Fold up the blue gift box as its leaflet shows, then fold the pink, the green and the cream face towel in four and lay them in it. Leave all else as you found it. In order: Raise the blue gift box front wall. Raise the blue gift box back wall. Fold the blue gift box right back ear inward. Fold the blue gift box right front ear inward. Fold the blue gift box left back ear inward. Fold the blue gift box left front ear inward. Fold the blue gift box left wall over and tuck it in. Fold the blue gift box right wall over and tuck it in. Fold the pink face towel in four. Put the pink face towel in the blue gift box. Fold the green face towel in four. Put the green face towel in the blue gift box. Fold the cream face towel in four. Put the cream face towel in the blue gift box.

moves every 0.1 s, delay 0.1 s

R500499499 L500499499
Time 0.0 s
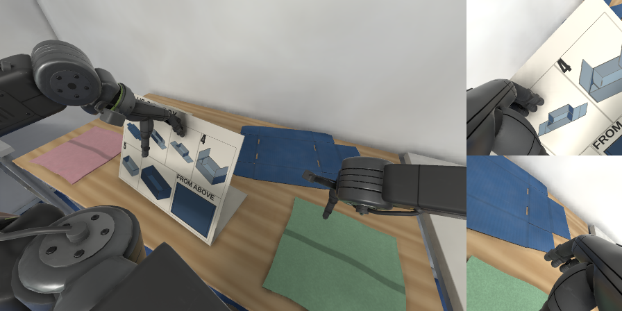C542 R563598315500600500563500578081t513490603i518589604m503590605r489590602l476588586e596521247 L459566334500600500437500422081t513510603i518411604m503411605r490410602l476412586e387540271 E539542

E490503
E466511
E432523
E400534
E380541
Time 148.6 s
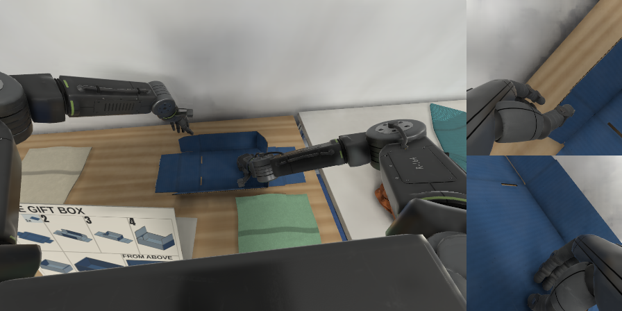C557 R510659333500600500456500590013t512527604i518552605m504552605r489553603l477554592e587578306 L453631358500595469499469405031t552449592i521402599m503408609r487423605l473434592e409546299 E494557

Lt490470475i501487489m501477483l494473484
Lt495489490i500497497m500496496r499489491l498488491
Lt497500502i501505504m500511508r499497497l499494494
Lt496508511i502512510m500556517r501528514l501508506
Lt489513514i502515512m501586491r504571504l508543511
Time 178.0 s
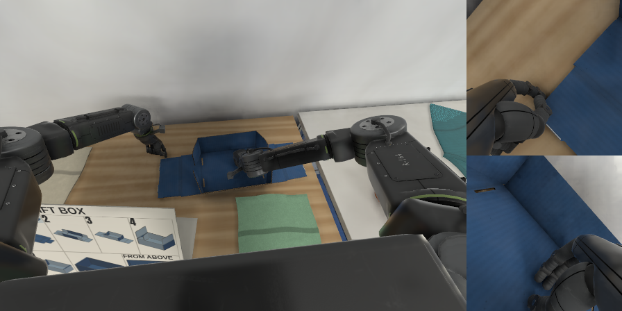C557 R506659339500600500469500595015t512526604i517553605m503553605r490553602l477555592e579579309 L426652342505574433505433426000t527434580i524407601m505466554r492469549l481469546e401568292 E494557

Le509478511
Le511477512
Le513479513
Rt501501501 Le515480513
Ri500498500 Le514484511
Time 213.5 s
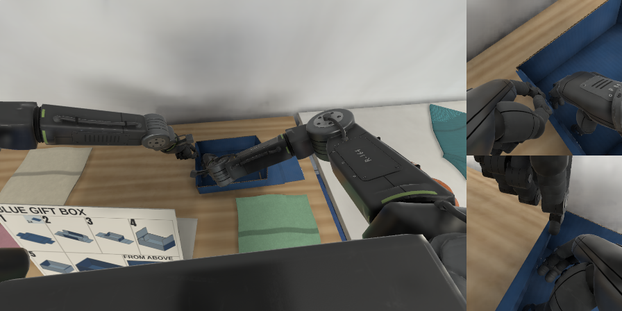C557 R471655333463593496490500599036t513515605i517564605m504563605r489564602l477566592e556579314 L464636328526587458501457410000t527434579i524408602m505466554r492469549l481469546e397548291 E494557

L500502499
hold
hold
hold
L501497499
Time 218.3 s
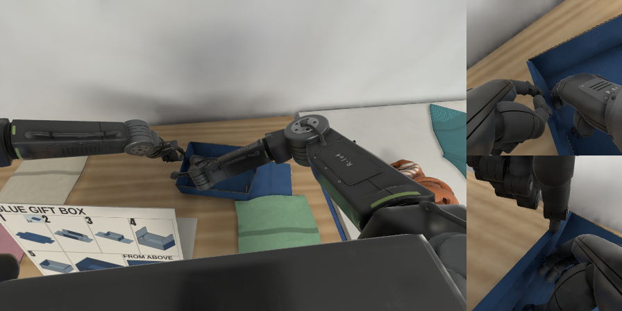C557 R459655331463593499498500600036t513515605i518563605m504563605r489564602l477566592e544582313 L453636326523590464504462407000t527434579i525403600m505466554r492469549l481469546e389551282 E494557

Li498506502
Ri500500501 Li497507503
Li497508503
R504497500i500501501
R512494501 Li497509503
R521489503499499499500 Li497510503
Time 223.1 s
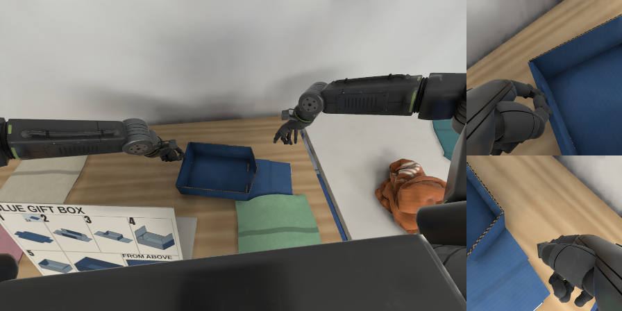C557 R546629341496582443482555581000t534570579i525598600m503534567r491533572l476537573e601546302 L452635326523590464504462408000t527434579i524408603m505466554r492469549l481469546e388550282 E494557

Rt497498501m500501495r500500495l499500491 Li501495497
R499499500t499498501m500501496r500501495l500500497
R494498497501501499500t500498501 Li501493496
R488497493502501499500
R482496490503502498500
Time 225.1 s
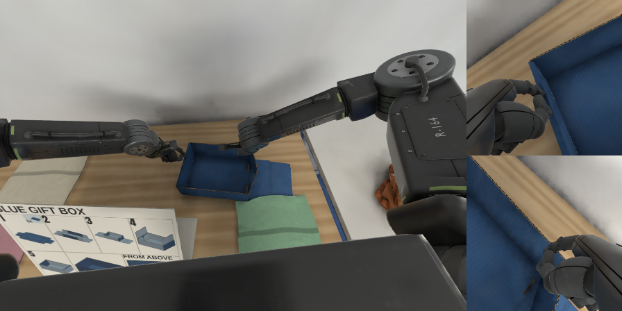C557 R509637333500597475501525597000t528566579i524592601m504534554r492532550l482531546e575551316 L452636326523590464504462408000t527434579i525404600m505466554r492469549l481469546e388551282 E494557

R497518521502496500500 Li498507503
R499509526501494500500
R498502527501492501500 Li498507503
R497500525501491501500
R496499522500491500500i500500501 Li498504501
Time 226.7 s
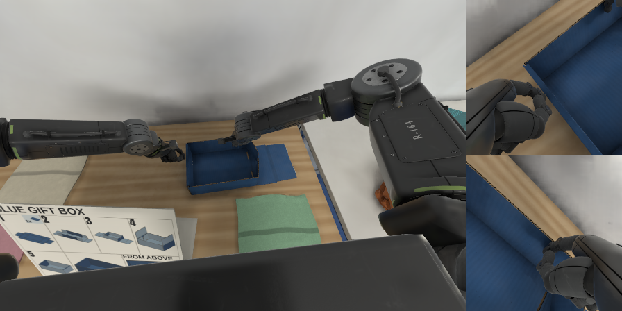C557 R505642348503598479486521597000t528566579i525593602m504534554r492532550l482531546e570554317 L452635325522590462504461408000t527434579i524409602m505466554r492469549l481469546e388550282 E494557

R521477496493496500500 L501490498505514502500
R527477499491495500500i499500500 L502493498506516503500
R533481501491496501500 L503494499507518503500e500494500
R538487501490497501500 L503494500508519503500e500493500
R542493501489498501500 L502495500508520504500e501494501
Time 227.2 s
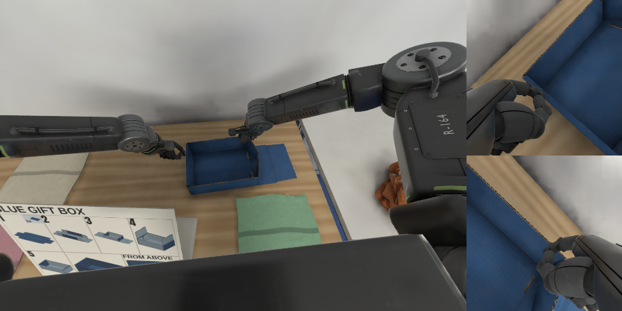C557 R513634346504595470481530594000t528566579i524593602m504534554r492532550l482531546e579546315 L452631325512593466486467407000t527434579i524408602m505466554r492469549l481469546e387548280 E494557

R543497501489500501500 L502497500508520504500e500499500
R543500501489501501500 L502497500508519504500e498504498
R542501502489502501500 L503497501508519503500
R540501502490502501500 L503498501507518503500
R537502501491502501500 L503499502506517503500
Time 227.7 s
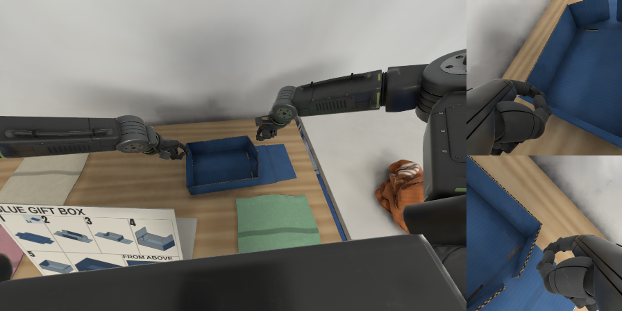C557 R531633346502590456480544588000t528566579i524593602m504534554r492532550l482531546e591546309 L452630326498597475461477411000t527434579i524408602m505466554r492469549l481469546e387548280 E494557

R533503501492502500500 L503499502506515503500
R529503500493502500500 L502499502505513502500
R521502500495501500500 L502499501504510501500
R512501500
hold
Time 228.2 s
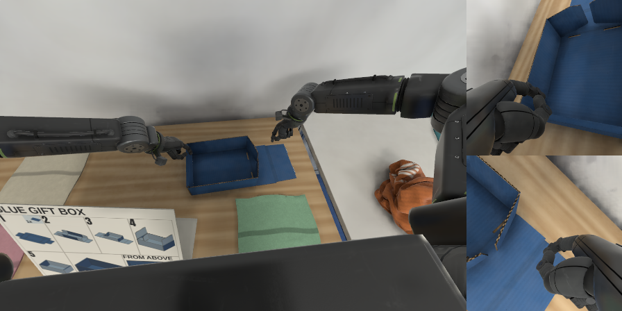C557 R545634347499584446482553583000t528566579i524593602m504534554r492532550l482531546e597548305 L453630328490598485443482420000t527434579i524408602m505466554r492469549l481469546e387547280 E494557

hold
R500499499
L500500499
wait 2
Lt500502502
Lt499513513i498501501m500502510r500502504l501500501
Lt495538526i496502502m499491534r500501524l501503511
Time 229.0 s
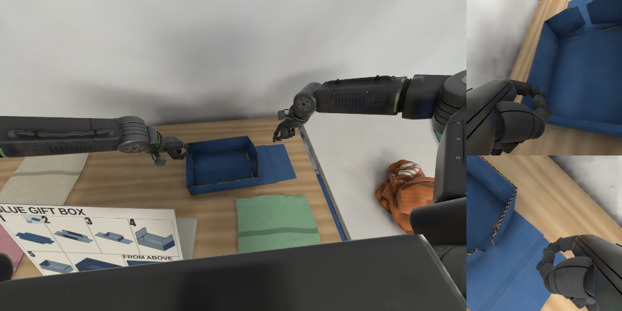C557 R546634347500583445481554582000t528566579i524593602m504534554r492532550l482531546e598549304 L453630328490598486442482421000t527434579i524408602m505466554r492469549l481469546e387547280 E494557

Lt490560524i495503502m499465548r498477549l500494535
Lt488562513i496503502m498445540r498452549l495465544
Lt489544501m499452519r498446529l494445530
Lt493523496m500474503l496451507
Lm500490499r500483499
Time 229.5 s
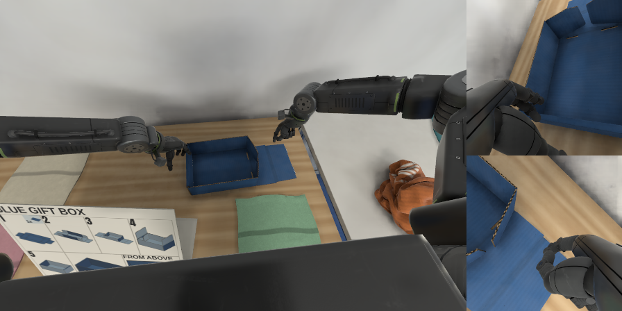C557 R546634347500583445481554582000t528566579i524593602m504534554r492532550l482531546e598549304 L453630328490598486442482421073t516501606i518411604m503421606r490431604l479441592e387547280 E494557

Lt499504499r500489498l500490496
Lr500493499l500495498
R501499499 L500499499501501500500t500493501i500503501m500503500r500501499l500505503
R504500499499500500500 L501499500501504500500t500486501i500508500m500509500r500510500l500508504
R509501498 L502500501501507499500t500484501i500512500m500512500r500512500l500510504
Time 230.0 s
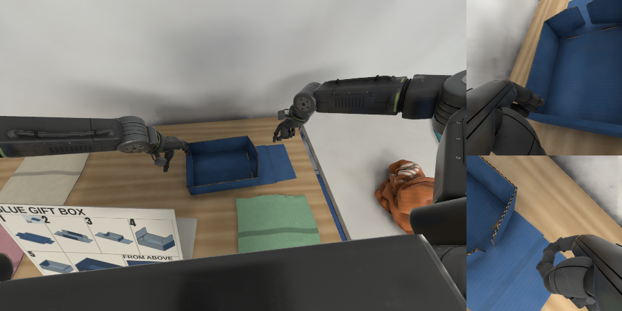C557 R546634347500583445481554582000t528566579i524593602m504534554r492532550l482531546e598549304 L453630328490598486441483421081t513509603i518413605m503411605r490411602l477415587e387547280 E494557

R513502498498500501500 L503500501501511498500t500487500i500510499m500512500r500512500l500511502
R516503498497500501500 L504500502502513497500t500488500i500510500m500512500r500512500l500510501e500504500
R518504498497500501500e504503497 L504501502502516497500t500493500i500512500m500512500r500512500l500506500e499508499
R519506498496500501500 L505502502502517496500t500493500i500506500m500510500r500505500l500504500
R520507498496500501500 L505503501502519496500i500505500m500505500r500505500
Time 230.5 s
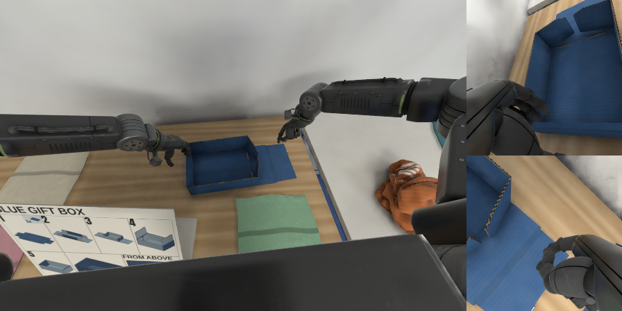C557 R551635346499581442481557580000t528566579i524593602m504534554r492532550l482531546e600550303 L454629329491599489429486431046t513489604i518430605m503430605r490431602l477432592e387548280 E494557

R520509498496499501500 L505503502503520496500m501500500l500502500
R521511498496499501500 L504505502503520496500t501486497i499509499m500503499
R520513498495499501500 L504506501503520495500t500497500i500502500m500501500
R519514498495499501500 L503507501503521495500t501486497i500508499m500506499
R517515498496499501500 L503508500503521496500t499507501i500497500m500500501
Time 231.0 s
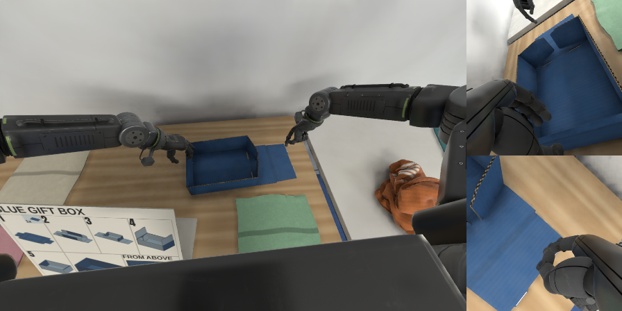C557 R560639346498578437479561576000t528566579i524593602m504534554r492532550l482531546e602553301 L456631330494600495412493454028t513478603i517439605m503436605r490435602l477434592e387550281 E494557

R515516498 L502509500503520496500
R513516498498500500500 L502511499502518496500
R511517498498500500500 L502518499502514497500m500499500
R509516499 L501525499501510498500e508519506
R506515499499500500500 L501530499
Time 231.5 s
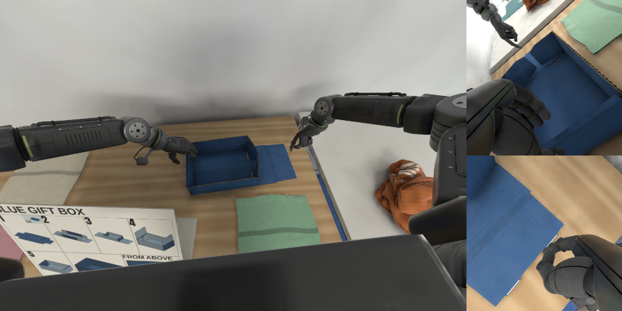C557 R566646345498574433478565573000t528566579i524593602m504534554r492532550l482531546e601558301 L457636331499600499402499480035t512484604i517436605m503436606r490435602l477434592e388559281 E494557

R505512499499500500500 L501530499
R503507499 L500521499501501500500
R501503498 L500510499
hold
L500500498
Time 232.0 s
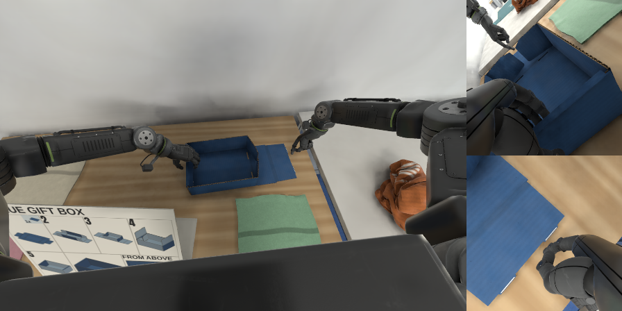C557 R568650345497573432478566572000t528566579i524593602m504534554r492532550l482531546e600561301 L458646331500600500401500485036t512485604i517436605m503436605r490435602l477434592e391565283 E494557

hold
hold
Lt501495501i500504501m500505500r500505500l500505500
hold
Lt500495500i500504500m500505500r500505500l500505500
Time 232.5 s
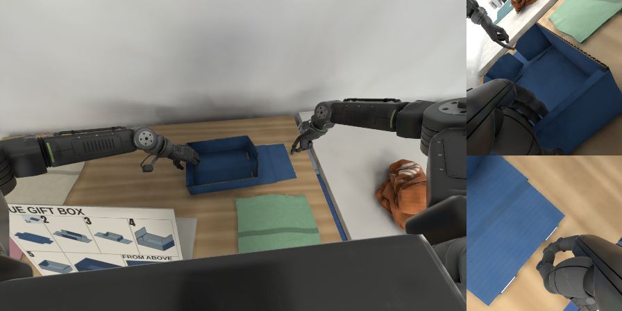C557 R568651345497573432478566572000t528566579i524593602m504534554r492532550l482531546e600561301 L458647331500600500401500485032t512483605i517438605m503438605r490438602l477437592e391565283 E494557

Lt500494500i500506500m500505500r500505500l500505500
Lt500494500i500506500m500505500r500505500l500505500
Lt500495500i500505500m500505500r500505500l500505500
Lt500495500i500506500m500506500r500505500l500505500
Lt500494500i500506500m500506500r500505500l500505500
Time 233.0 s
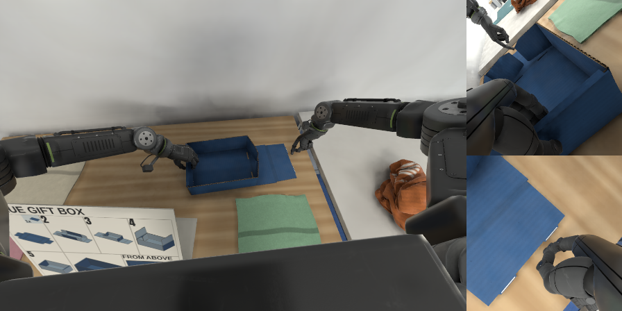C557 R568650345497573432478566572000t528566579i524593602m504534554r492532550l482531546e600561301 L458647331500600500401500485016t513475605i517446606m503446605r490445602l476444592e391565283 E494557

Lt500494500i500506500m500506500r500505500l500505500
Lt500494500i500506500m500506500r500506500l500505500
Lt500498499m500501499r500506500l501506500
Lt502483493i500509496m500504497r500506500l501506500
Lt504469484i499515493m501507496r500505498
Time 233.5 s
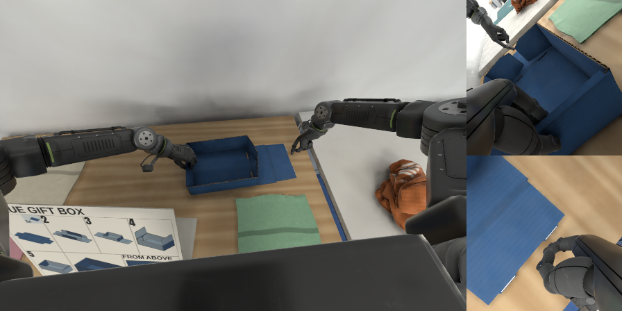C557 R568650345497573432478566572000t528566579i524593602m504534554r492532550l482531546e600561301 L458646331500600500401500485007t513472605i517452606m503452606r489452603l477452592e391565283 E494557

Lt506460475i499519489m501510495r501507497
Lr501507497l501503499
Lt504464477i499522488m500510495r501505498
hold
Lr501505498
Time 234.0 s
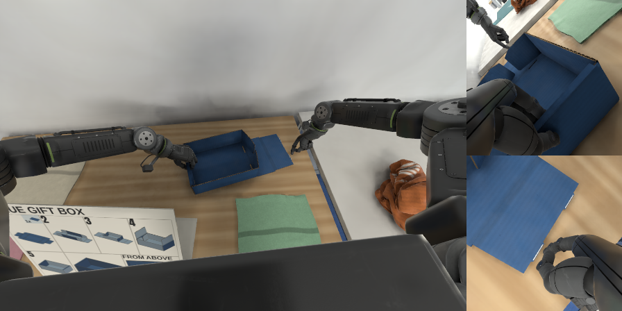C557 R568650345497573432478566572000t528566579i524593602m504534554r492532550l482531546e600561301 L458647331500600500401500485003t514468604i518451605m504453605r490455602l477456591e391565283 E494557

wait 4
L499499499
hold
hold
hold
R500499502500498500500 L500501499t502465478m501509496
R499499506500496500500 L500503499
R499499509500495500500 L500503499
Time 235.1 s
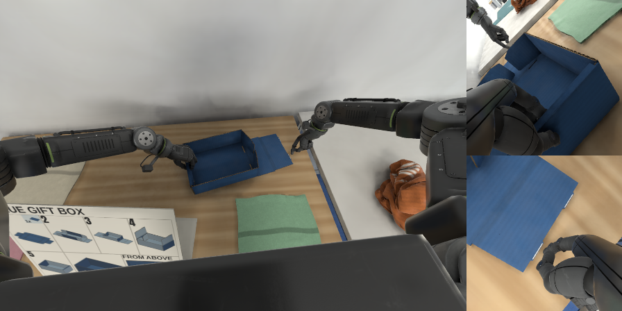C557 R569650346498573432477566572000t528566579i524593602m504534554r492532550l482531546e600561302 L458647331500600500401500485003t515468604i518451605m504453605r490455602l477456591e391565283 E494557

R498499512500494500500e484504512 L499504499
R497500514500493500500
R495500516500492500500
R495500518500493500500 L498504499
R494499519501494500500 L497503499
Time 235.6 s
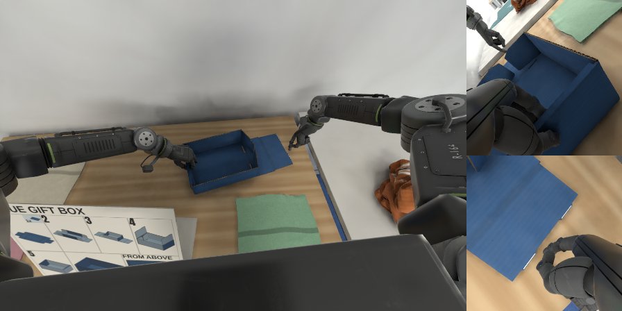C557 R568651352504573432470566569000t528566579i524593602m504534554r492532550l482531546e594563306 L458647331500600500401501485003t515468604i518452605m504453605r490455602l478456591e391566283 E494557

R494499519
R493500519 L497504498
R493500516500499500500 L496504498t501465478i498523488r500506497l501501500
R493500514
R495500508
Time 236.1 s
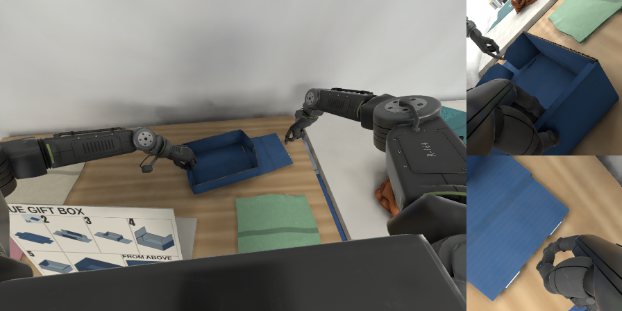C557 R565651360507573432467566568000t528566579i524593602m504534554r492532550l482531546e584567310 L457647331501600500401501485003t515468604i518451605m504453605r490455602l478456591e391566283 E494557

hold
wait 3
Lt500465479
R499498499
hold
hold
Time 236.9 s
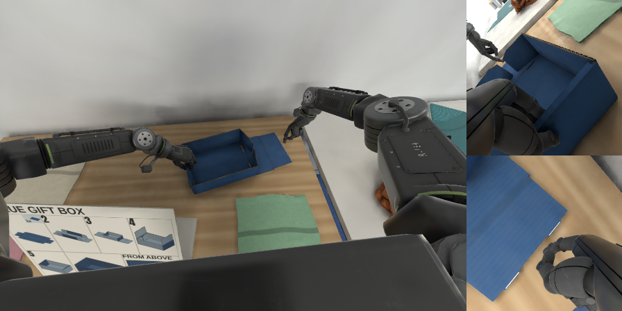C557 R564651362507573432467566567000t528566579i524593602m504534554r492532550l482531546e581569312 L457647331501600500401501485003t514468604i517451605m504453605r489455602l478457592e390566283 E494557

R499499499
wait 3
L497503499500500499500
R499499499
hold
L497503499501499499500
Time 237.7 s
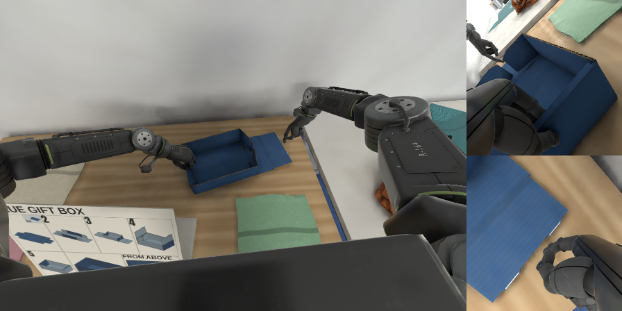C557 R564651362507573432467566567000t528566579i524593602m504534554r492532550l482531546e581569312 L457647331501600500401501485003t514468604i517451605m504453605r489455602l478457592e390566282 E494557

hold
Lt499466479m500508496r502506497l499501499
hold
hold
R498502501500499500500
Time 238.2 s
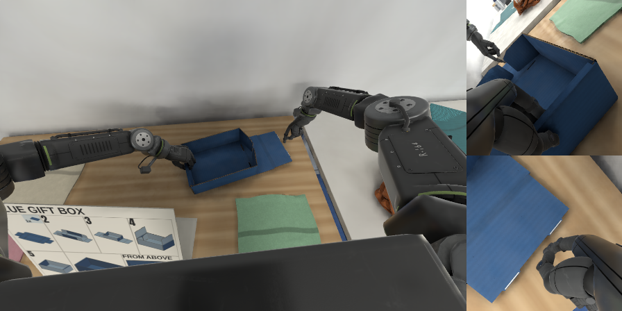C557 R564651362507573432467566567000t528566579i524593602m504534554r492532550l482531546e581569312 L456647331503600501401503485003t514468604i517451605m504453605r490455602l477457591e390566281 E494557

R497504502500498501500 Lm500508497r500505497l501501500
R495505501499498502500
R494504499499498503500
R495502498 L499504499
R496500498 L499504499499500501500
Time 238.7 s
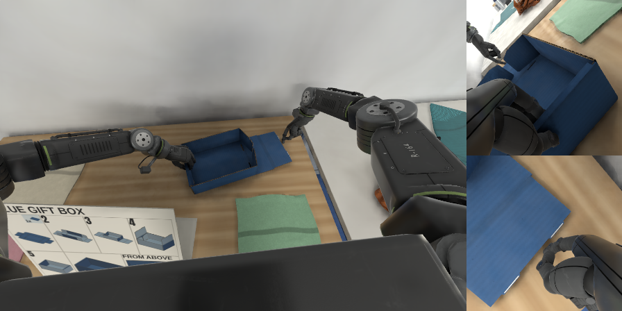C557 R563652362507573432464566566000t528566579i524593602m504534554r492532550l482531546e578571312 L456647331503600501401503485003t513468604i517451605m503453605r490455601l477457591e390566281 E494557

R497499498
R497498498 L499504499499500502500
R497496498 L500504499
R497494498 L500504500499500503500
R498491498500500501500i502499500
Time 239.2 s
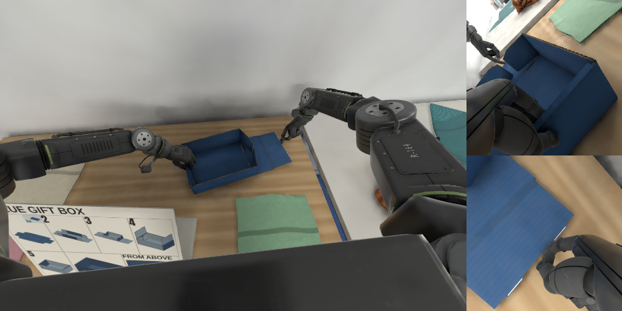C557 R562652362507573432463565566000t528566579i523593602m504534554r492532550l482531546e578571312 L457647331501600500401501485003t513468604i517451605m503453605r489455601l477457591e390566282 E494557

R498488498
R497484498499500502500 L499504499
R495482498i503499500
R495486498
R497492498i504499501
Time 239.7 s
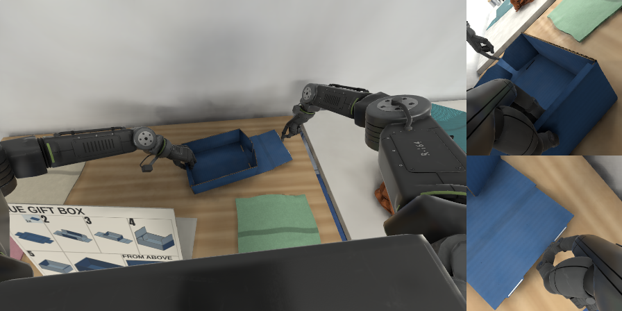C557 R561647362506573431462565566000t528566579i522592602m504534554r492532550l482531546e581567312 L457647331499600500401499485003t513468604i517451605m503453605r489455601l477457591e391565283 E494557

Ri504500501
Ri505499500
Ri505500500
Ri506500499 Lt498466480i499524488r501504498
R497498498
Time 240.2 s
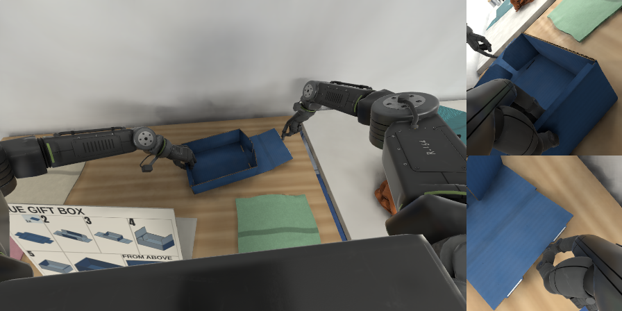C557 R561645362505572431462565566000t528566579i523591602m504534554r492532550l482531546e582566312 L457647331499600500401499485003t513468604i517451605m503453605r489455601l477457591e391565283 E494557

R496495498
R495493498i505501499e499493501
R495491497
R494490497i505501500
R493488497
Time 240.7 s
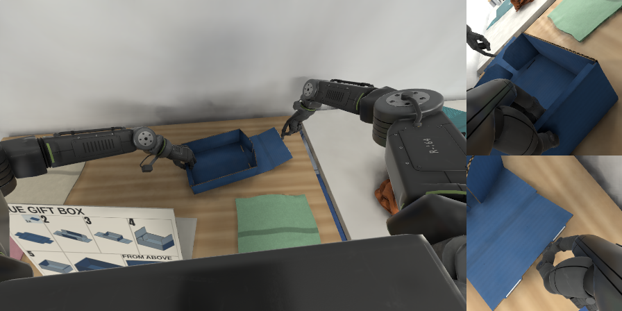C557 R560644362505573431462565566000t528566579i524591602m504534554r492532550l482531546e583564312 L457647331499600500401499485003t513468604i518452605m503453605r490455601l477457591e391565283 E494557

R493488496i505502500
R492487496i505503499
R491487496500500501500
R489487496501500501500i505503498
R488487495i504501499
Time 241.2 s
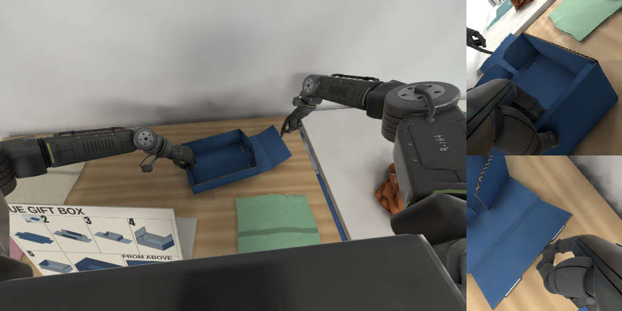C557 R558638361505573431463565566000t528566579i524591603m504534554r492532550l482531546e585560311 L457647331499600500401499485003t513468604i518452605m503453605r490455601l477457591e391565283 E494557

R487488495501499502500
R486488494i504503498
R485489494i504504498
R484490494500500502500
R483491495501500502500i504504498
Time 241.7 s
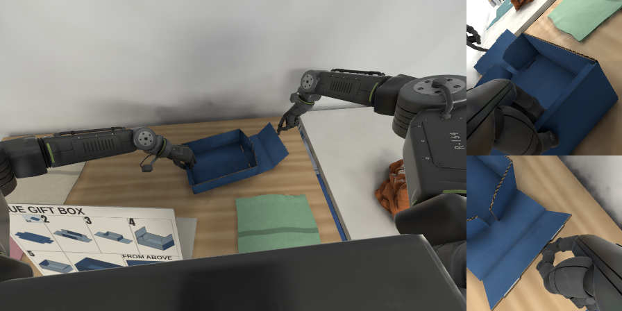C557 R553633359504574433462563567000t528566579i525591602m504534554r492532550l482531546e588556310 L457647331499600500401499485003t513468604i518452605m503453605r490455601l477457591e391565283 E494557

R483492495i503504498 Lr500503499l501501499
R482494495501500502500
R482496495501500502500e496495503
R482498495i501504498
R483500495501500501500
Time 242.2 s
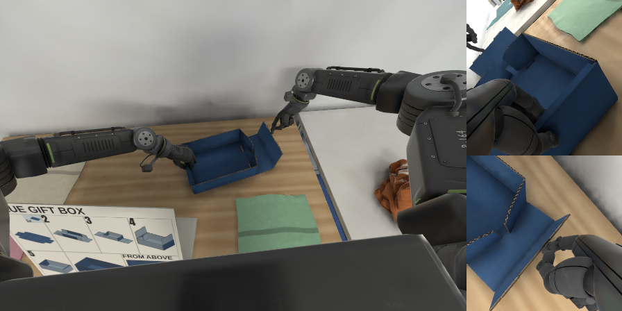C557 R547630357502575434460561568000t528566579i526592602m504534554r492532550l482531546e589554310 L457647331499600500401499484003t513468604i518452605m503453605r490455601l478457591e391565283 E494557

R485504497501501501500i500503499
R489508499502501502500
R494512502i500502499
R498513504i500501500
R499514506501500500500
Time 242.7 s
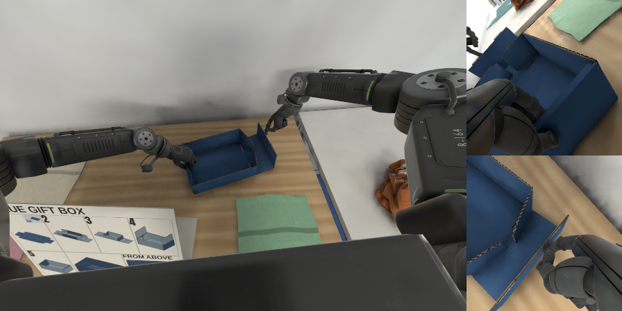C557 R541632357500576436460559570000t528566579i525595601m504534554r492532550l482531546e587555311 L457647331499600500401499484003t513468604i518452605m503453605r490455601l478457591e391565283 E494557

R499514506i501500500
R499514505
R500514505i501500500
R499513505i502500500
R499512504
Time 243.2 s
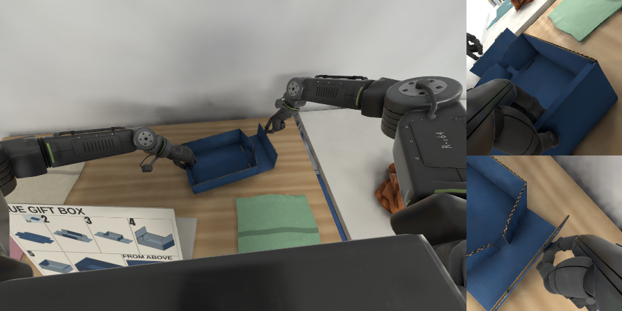C557 R541638359500577436460559571000t528566579i524593601m504534554r492532550l482531546e584559312 L457647331499600500401499484003t513468604i518452605m503453605r490455601l478457591e391565283 E494557

R499511504 Li498524487r501504498l500500501
R499509504
R499509503
R499507502
hold
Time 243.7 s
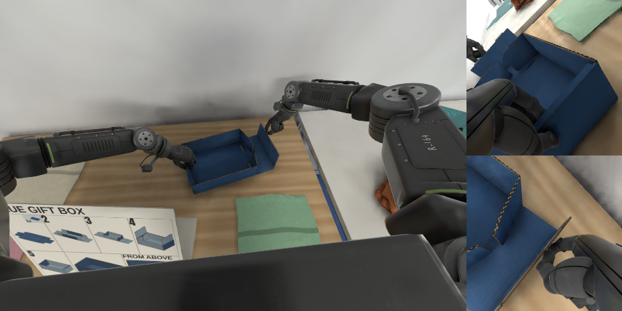C557 R541643362500577436460559571000t528566579i523592602m504534554r492532550l482531546e580563313 L457647331499600500401499484003t513468604i518452605m503453605r490455601l477457592e391565283 E494557

Ri503502499 Lr500503499l500501499
hold
hold
R498497499
R497493499
R495490498
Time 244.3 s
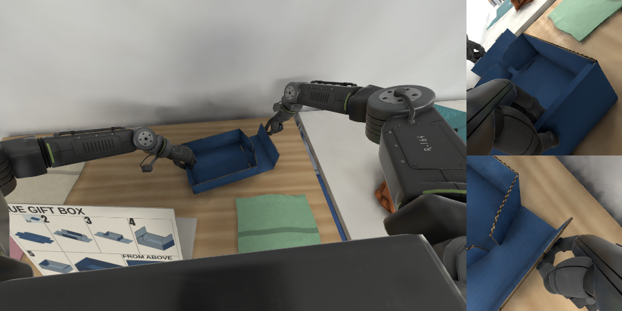C557 R541644362500577436460558571000t528566579i524592602m504534554r492532550l482531546e580564313 L457647331499600500401499484003t513468604i518452605m503453605r490455601l477457591e391565283 E494557

R494488498i503503499
R493487497
R491486497501500501500
R489486495i504502499e502488501
R488486495502500502500
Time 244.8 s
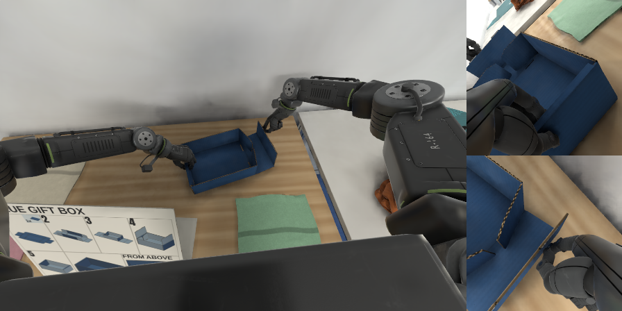C557 R539639362500577437460558571000t528566579i523593602m504534554r492532550l482531546e581561313 L457647331499600500401499484003t513468604i518452605m503453605r490455601l477457591e391565283 E494557

R487486494502500501500
R486487494503500501500 Lt497465479m500506498
R485488492503500501500
R484488492503500502500i503500500
R483489492503501502500
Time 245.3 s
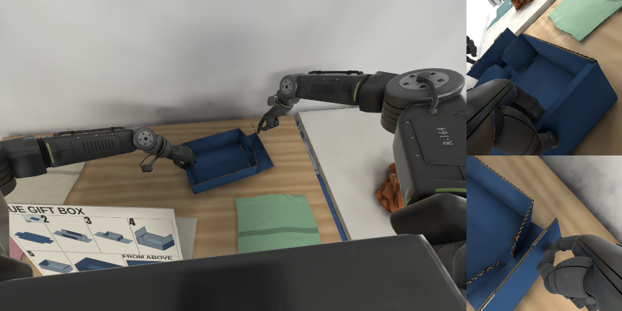C557 R533634360499580440460555574000t528566579i525594601m504534554r492532550l482531546e583555313 L457647331499600500401499484003t513468604i518452605m503454605r490456601l477457591e391565283 E494557

R483491493503501502500i502499500
R483493493503501501500i501500500
R483494492503501501500i500499500
R483495492503501501500i498499500
R483496492503500502500
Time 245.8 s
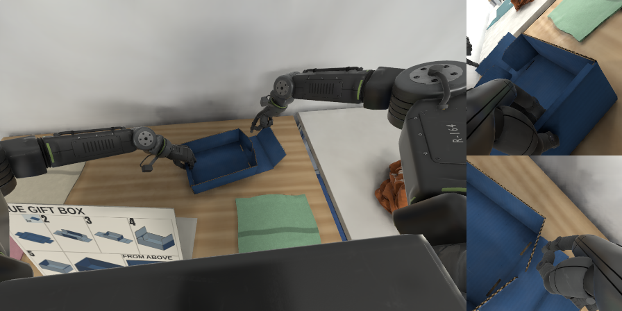C557 R526630357496582444460551577000t528566579i527593601m504534554r492532550l482531546e584552313 L457647331499600500401499484003t513468604i518452605m503454605r490455601l477457591e391565283 E494557

R484498493502500502500i498500500
R485498493502501501500
R486499494502501501500e496495502
R487500494503501501500e495494502
R489501495503501501500
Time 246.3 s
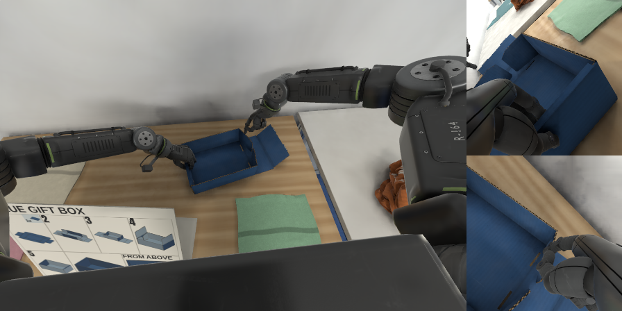C557 R519629354494584447460547579000t528566579i524593602m504534554r492532550l482531546e583550313 L457647331499600500401499484003t513468604i518452605m503454605r490455601l477457591e391565283 E494557

R490501495
hold
R497500498501500500500
hold
hold
